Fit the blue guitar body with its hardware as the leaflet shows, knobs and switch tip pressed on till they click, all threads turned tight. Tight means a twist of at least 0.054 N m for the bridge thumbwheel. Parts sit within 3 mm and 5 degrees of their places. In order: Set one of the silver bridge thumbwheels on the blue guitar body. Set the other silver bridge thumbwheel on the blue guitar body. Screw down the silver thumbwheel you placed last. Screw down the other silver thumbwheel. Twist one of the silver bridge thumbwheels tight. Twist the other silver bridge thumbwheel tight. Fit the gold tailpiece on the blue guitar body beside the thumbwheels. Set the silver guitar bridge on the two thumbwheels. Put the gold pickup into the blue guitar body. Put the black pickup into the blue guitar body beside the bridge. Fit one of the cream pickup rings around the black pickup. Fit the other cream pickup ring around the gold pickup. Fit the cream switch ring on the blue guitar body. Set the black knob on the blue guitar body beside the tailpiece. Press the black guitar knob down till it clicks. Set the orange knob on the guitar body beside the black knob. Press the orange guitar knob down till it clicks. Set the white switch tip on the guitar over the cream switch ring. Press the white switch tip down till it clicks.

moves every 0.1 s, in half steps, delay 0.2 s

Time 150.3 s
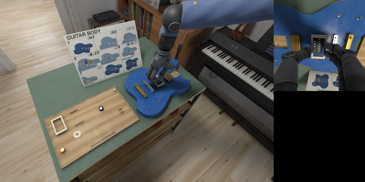C553 R541647387499600500419499442028t500474677i515525678m485525678e639524357

hold
hold
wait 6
R497496496
hold
R499496497
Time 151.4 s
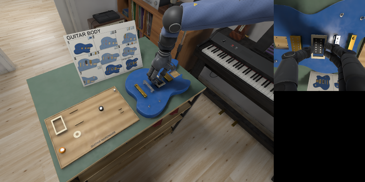C553 R542648387500600500419500442028t500474677i515525678m485525678e640525357

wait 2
R499502497
R501506498
R501508498
R499508497
R499508497
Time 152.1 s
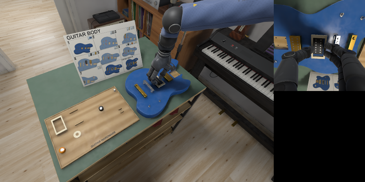C553 R542649387500600500419500442028t500474677i515525678m485525678e640526357

R499506497
R499506497
R499504497
hold
hold
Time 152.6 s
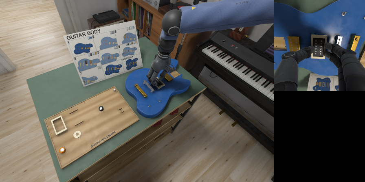C553 R542652387500600500419500442028t500474677i515525678m485525678e639527358

hold
R499498497t500506497i500495498m500496498
R499500497t500500499i500500499m500500499
Rt500494500i500506500m500506500
Rt500492500i500508500m500507500
Rm500507500
Rm500504500
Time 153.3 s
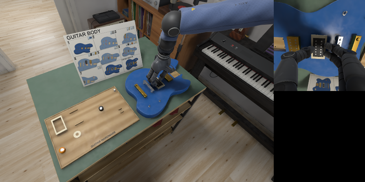C553 R542653387500600500419500442030t500473676i515526678m485526678e639528358

R499494497
R497480496
R493466492
R468458478e474478499
R437458464e450474503
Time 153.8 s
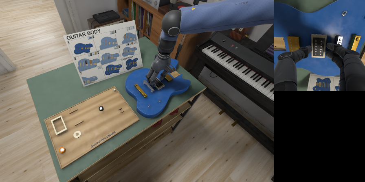C553 R542651387500600500419500442044t500466676i515533678m485532678e640526357

R409468450e425480509
R394482439e410490513
R389490436e402494511
R389494436e400498510
R389496436e397502507
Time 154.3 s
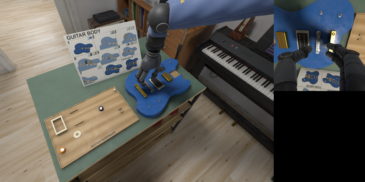C553 R524643377500600500419500442044t500466676i515533678m485532678e625521358

R387498436e395504503
R388502436e394506499
R388502436
R388504436
R388506436e391516488
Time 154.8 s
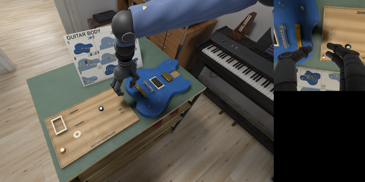C553 R491643359501600500419500442044t500466676i515533678m485532678e590520359

R389506436e390512481
R389506435e391516477
R389508435e391520473
R390510437e391522468
R389510436e392522462
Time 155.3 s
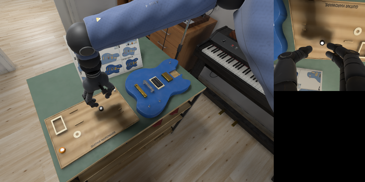C553 R461646343501600500419500442044t500466676i515533678m485532678e559523353

R389510436e392526458
R390512437e392526451
R392512438e397526447
R408510448
R429508458
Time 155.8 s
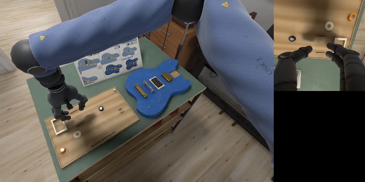C553 R431649326501600500419500442044t500466676i515533678m485532678e530528340

R454504472
R473502483
R486500491
R495498496
hold
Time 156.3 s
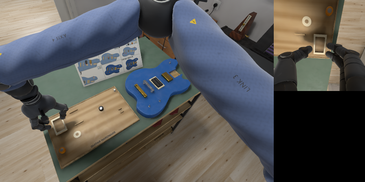C553 R416651318500600500419500442044t500466676i515533678m485533678e519531333

hold
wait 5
R503500499
hold
hold
hold
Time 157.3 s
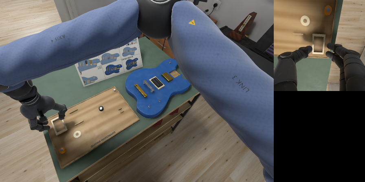C553 R416652318500600500419500442044t500466676i515533678m485533678e520532333

R501506498
R502516501
R502526501
R500530500
R501528498e491518500
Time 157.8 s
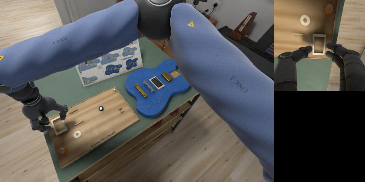C553 R416654318500600500419500442044t500466676i515533678m485533678e519533334

R501520498
R499510497
R499506497
R501502498
hold
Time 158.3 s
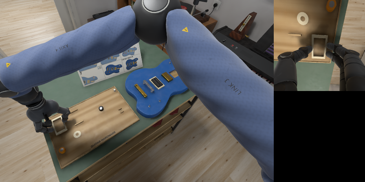C553 R416660318500600500419500442044t500466676i515533678m485533678e518537334

hold
hold
Rt500508500i500492500m500492500
Rt500511500i500488500m500489500
Rt500511500i500488500m500488500
Rt500508500i500493500m500493500
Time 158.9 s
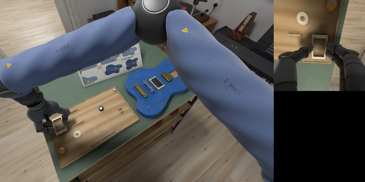C553 R416660318500600500419500442033t500472676i515528678m485528678e518537334

Rt500502499i500499499m500499499
Rt500505498i500497498m500497498
Rt500507497i500495498m500495498
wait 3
R501494498
R501488498
R506474501
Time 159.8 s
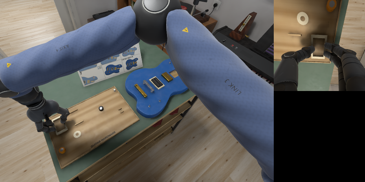C553 R416660318500600500419500442028t500474677i515525678m485525678e518537334

R517464506
R543460522
R571462538e564470537
R595466551e586468547
R609470560e600472551
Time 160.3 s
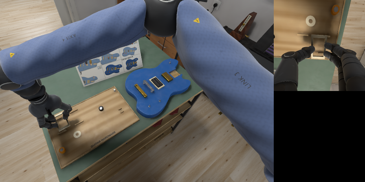C553 R423653322500600500419500442028t500474677i515525678m485525678e524532337

R614476563e607478550
R612478562
R612482562
R612486562e605488534
R614486563e606486528
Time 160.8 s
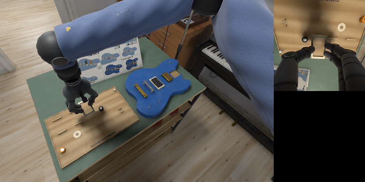C553 R455646340499600500419499442028t500474677i515525678m485525678e558523352

R612486562e605492525
R612488562e607496522
R614490563e605498516
R614492563e608498511
R612492562e605500507
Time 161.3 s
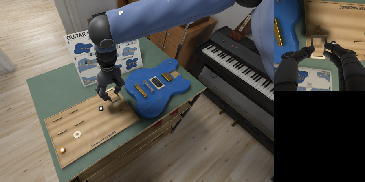C553 R486643358499600500419499442028t500474677i515525678m485525678e589520359

R612494562e602502504
R612494562e600504499
R612496562e599508496
R612498562e596510492
R612500562e593512491
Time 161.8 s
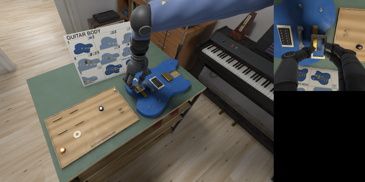C553 R517643375499600500419499442028t500474677i515525678m485525678e619520359

R615502561e589516489
R615506561e586518487
R609508560e578520486
R591512550e561520489
R572514539e544518492
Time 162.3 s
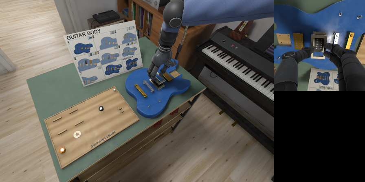C553 R547645392499600499419499442028t500474677i515525678m485525678e644523355

R546512524
R526508515
R511504505
hold
R499498497501500498500
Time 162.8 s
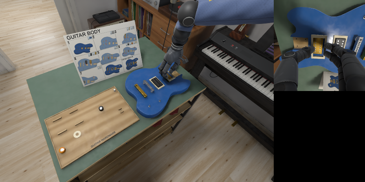C553 R559648399500600500419499442028t500474677i515525678m485525678e652526353

hold
hold
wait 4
R497496496
hold
R497496496
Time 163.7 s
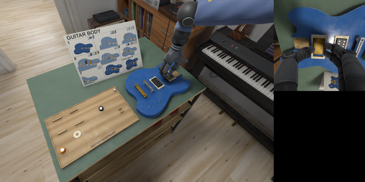C553 R559648399500600500419500442028t500474677i515525678m485525678e651526354

hold
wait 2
R499500497
R501506498
R501508498
R499508497
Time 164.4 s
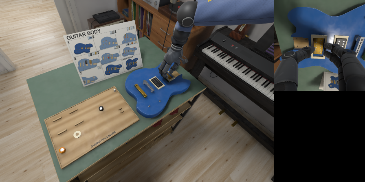C553 R559649399500600500419500442028t500474677i515525678m485525678e651527354

R499508497
R499508497
R499506497
R499502497
R499500497
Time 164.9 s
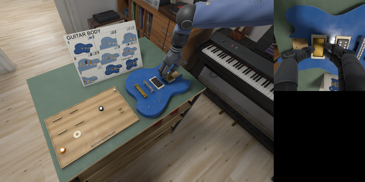C553 R559652399500600500419500442028t500474677i515525678m485525678e651528354

hold
hold
hold
Rt500505498i500496498m500496498
R499498497t500500499i500500499m500501499
Rt500494500i500506500m500506500
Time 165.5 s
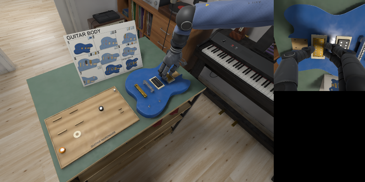C553 R559652400500600500419500442028t500474676i515525678m485525678e651529355

Rt500492500i500508500m500508500
hold
hold
R500482496
R493464492
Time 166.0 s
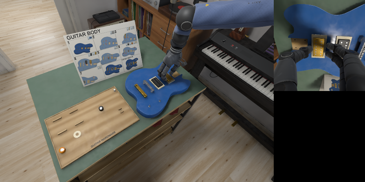C553 R559653400500600500419500442044t500466676i515532678m485532678e651529355

R468456474500504500500e486478498
R444460456500508500500e467480504
R434474447500510500500e461486508
R439490451500508500500
R457498464500506500500
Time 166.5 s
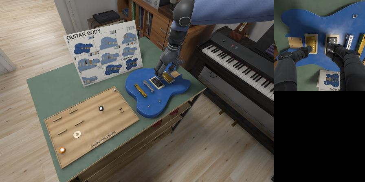C553 R550644392500600500416500446044t500466676i515533678m485533678e646523354

R477500478
R491498491
hold
hold
R497496496t500497501i500503501m500503501
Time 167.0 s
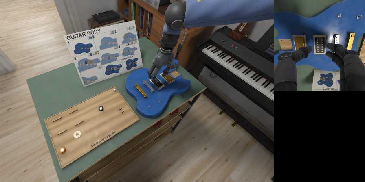C553 R544645387500600500415500448044t500466676i515533678m485533678e642523356

Rt500483505i500516504m500516504
Rt500467506i500531505m500531505
Rt500454501i500548500m500547500
Rt500461496i500543496m500543496
Rt500475495
Rt500486496
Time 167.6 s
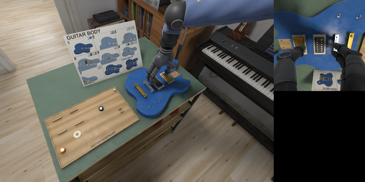C553 R543644387500600500415500448105t500435682i515562683m485562683e641523356

Rm500504499
hold
R494494493t500509500i500492500m500491500
R484486486t500513500i500488500m500488500
R467482471i500489500m500489500
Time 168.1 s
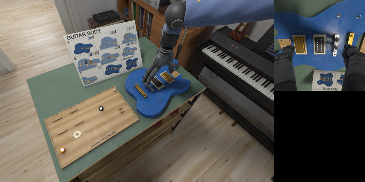C553 R543644387500600500415500448152t500407677i515590678m485590678e641523356

R444486454t500509499i500490499m500489499e459490507
R424492440t500507500i500489500m500489500e438490510
R409496430t500507500i500489500m500489500e425494513
R402502423t500506500i500488500m500488500e415500515
R402506423t500507500i500489500m500488500e412502514
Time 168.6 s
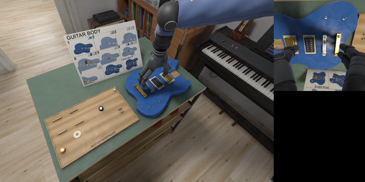C553 R530642377500600500415501448123t500425677i515571678m485570678e628520358

R402508423t500507500i500489500m500488500e409504510
R402508423t500508500i500488500m500488500e408506507
R402510421t500509500i500488500m500488500e404510506
R402512421t500509500i500488496m500488495e402512502
R402512423t500509500i500488490m500488489e399516499
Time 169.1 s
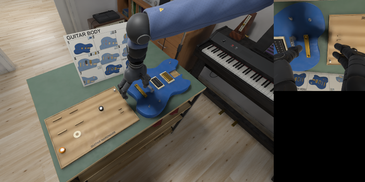C553 R503644356501600501415501448095t500435677i515554678m485553678e601520360

R402512423t500509500i500488484m500487483e399516494
R403514423t500509500i500489486m500489487e399516490
R403514423t500511493i500490491m500490492e399518485
R404516422t500512489i500496497m500497498e396522482
R403518423t500512484i500497499m500496499e396522477
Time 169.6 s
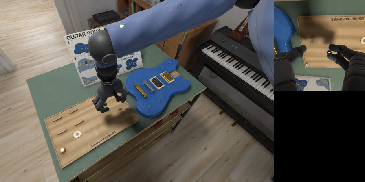C553 R477648336501600500415501448062t500449677i515534662m485533661e572522357

R403518423t500512488i500497500e396522471
R405522424t500510492e398526467
R413520430t500505499i500499500m500499500e409528468
R428516442t500499503i500496499m500495499e425524471
R449514458t500494502i500499500m500499500e448520480
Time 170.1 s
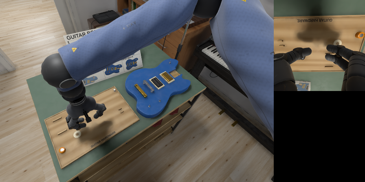C553 R454654318501600500415501448039t500467659i515529660m485528660e549526350

R468510474t500504498e468516487
R483506485t500505497
R493502492t500505498
R497498496
hold
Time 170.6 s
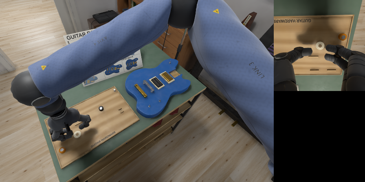C553 R441657308500600500415500448034t500470659i515527660m485527660e535530344

hold
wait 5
R501500498
hold
hold
hold
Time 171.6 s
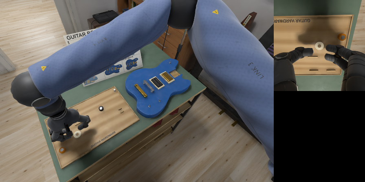C553 R441658308500600500415500448034t500471659i515527660m485527660e535531344

R501506498
R501514498
R501522498
R499524497
R499526497
R499524497
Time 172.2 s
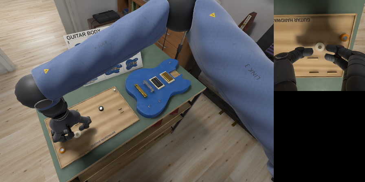C553 R441662308500600500415500448034t500471659i515527660m485527660e534534345

R499520497
R499516497
R499510497
R499506497
hold
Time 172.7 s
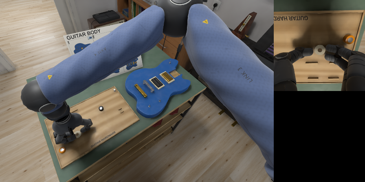C553 R441668308500600500415500448034t500471659i515527660m485527660e533538345

hold
hold
Rt500505500i500495500m500495500
hold
Ri500495500
Rt500503500i500495500m500495500
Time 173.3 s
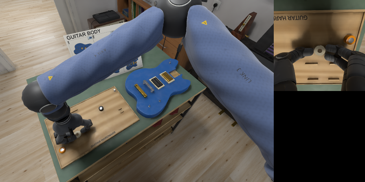C553 R441668308500600500415500448030t500473659i515525660m485525660e533538345

Rt500503500i500495500m500495500
Rt500498500i500499500m500500501
Rt500501498i500499499m500500499
Rt500503497i500498498m500499498
Rt500504497i500497498m500497498
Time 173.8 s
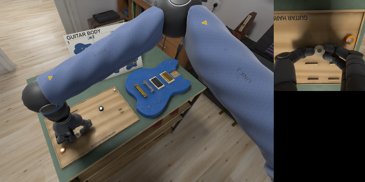C553 R441668308500600500415500448024t500475659i515521660m485521660e533538345

Rt500503498m500498499
Rt500504499i500495498m500496499
hold
hold
R499492497t500505498e497492496
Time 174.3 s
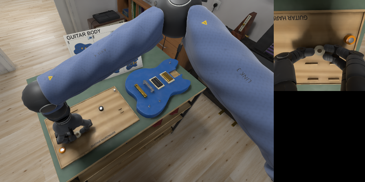C553 R441668308500600500415500448023t500475659i515521660m485521660e533538345

R501486498
R503474499
R509464504
R526454524500504500500
R548450545500508500500
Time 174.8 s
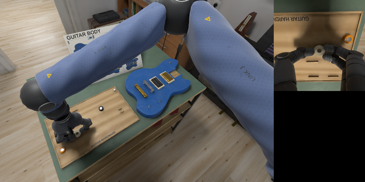C553 R442663309500600500415500448023t500475659i515521660m485520660e535534345

R567456565500510500500e584470533
R581464578500510500500e594476535
R587470583498512499500e600484536
R587478583499512497500e599490534
R587482583501514498500e597494528
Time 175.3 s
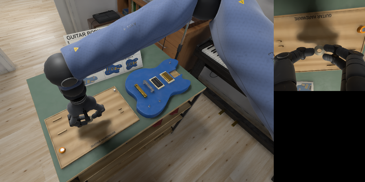C553 R460653327499600500410499456023t500475659i515521660m485520660e558527354

R585484582501514498500e596498526
R587486583501514498500e596498521
R587488583501514498500e593500518
R587490583501514498500e593500513
R586490585500516500500e591502510
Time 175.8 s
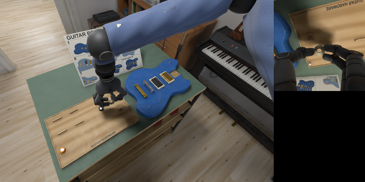C553 R482650348500600500406500466023t500475659i515521660m485520660e580525359

R587492583500516500500e591504508
R587494583501516498500e583508506
R587494583501516498500e578510504
R589496584501516498500e575510500
R589496584503514499500e574510497
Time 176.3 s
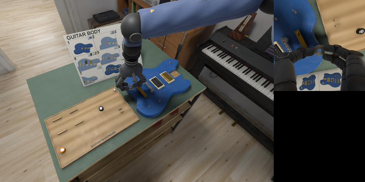C553 R505648371499600499402499480023t500475659i515521660m485520660e605525362

R589496584503516499500e568512497
R587496583501516498500e562512496
R587498583501514498500e555512495
R586500585503514499500e553516496
R587500583503514499500e548516496
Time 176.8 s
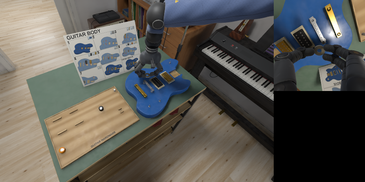C553 R532648397500600499400500496023t500475659i515521660m485520660e629528360

R587502583501514498500e542516495
R587502583501514498500e533514496
R587504583503512499500e529518498
R584504580503512499500e524520500
R574508568503510499500e514520502
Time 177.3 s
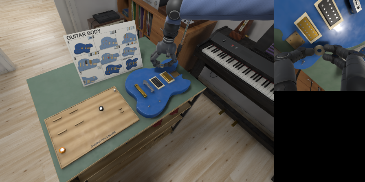C553 R555650420500600499400500508023t500475659i515521660m485520660e640531359

R555508552503506499500e505516503
R535504534503504499500
R522500519
R510498507
R504498502
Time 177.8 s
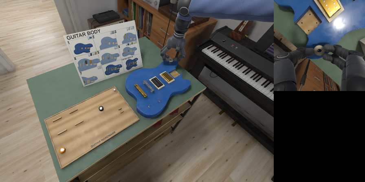C553 R569652433500600500401500514023t500475659i515521660m485520660e644534359

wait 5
R499496497
hold
R499494497
hold
hold
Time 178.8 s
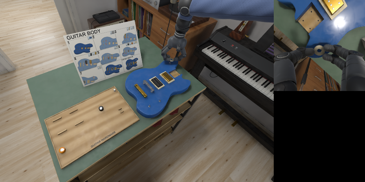C553 R570652434500600500401500514023t500475659i515521660m485520660e644534359

hold
R497504496
R497510496
R497516496t500506497i500496499
R499518497
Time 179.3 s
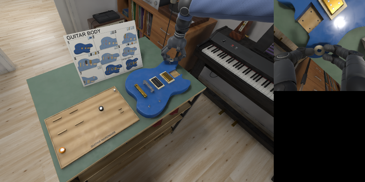C553 R569654434500600500401500514023t500475659i515521660m485520660e643535359

R499516497
R499510497
R499504497
R499500497
hold
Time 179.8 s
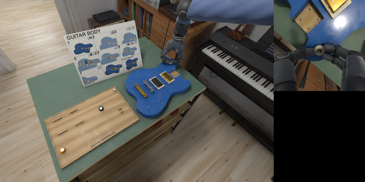C553 R569658434500600500401500514023t500475659i515521661m485521660e643537360

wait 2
R499498497
R500502496
R498504495
R498504495
R499502497
R499496497
